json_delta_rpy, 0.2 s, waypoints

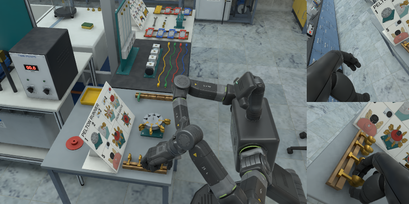R 444 73 29, 0 0 -100, 100 -7 0, 24, tips 15 26 124, 24 65 126, 6 65 125, -10 41 66, -21 39 60. L 439 324 340, 0 0 -100, -100 0 0, 62, tips 15 -8 124, 24 -85 126, 7 -85 125, -10 -40 66, -21 -39 59. Base. Camera 375 935 1210, 9 -74 -66, -99 -11 -2

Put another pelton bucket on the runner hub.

{"right": {"position": {"x": 0.2, "y": -0.1, "z": 0.6}, "rotation": {"roll": -0.3, "pitch": -0.4, "yaw": 0.0}, "grip": 0.11, "thumb": {"thumb_x": 0.1, "thumb_y": 6.4, "thumb_z": 0.0}, "index": {"index_x": 0.0, "index_y": -9.2, "index_z": 0.1}, "middle": {"middle_x": 0.0, "middle_y": -8.2, "middle_z": 0.1}, "ring": {"ring_x": -0.1, "ring_y": 0.1, "ring_z": 0.3}, "little": {"little_x": 0.5, "little_y": -0.1, "little_z": -0.6}}, "left": {"position": {"x": 0.3, "y": 0.0, "z": 0.1}, "rotation": {"roll": -0.1, "pitch": 0.2, "yaw": 0.5}, "grip": 0.66, "thumb": {"thumb_x": 0.1, "thumb_y": 0.4, "thumb_z": 0.0}, "index": {"index_x": 0.0, "index_y": -0.2, "index_z": 0.0}, "middle": {"middle_x": 0.0, "middle_y": -0.2, "middle_z": 0.0}, "little": {"little_x": -0.5, "little_y": 0.0, "little_z": 0.2}}, "base": {"forward": -0.2, "left": 0.5, "turn_left": 0.0}}
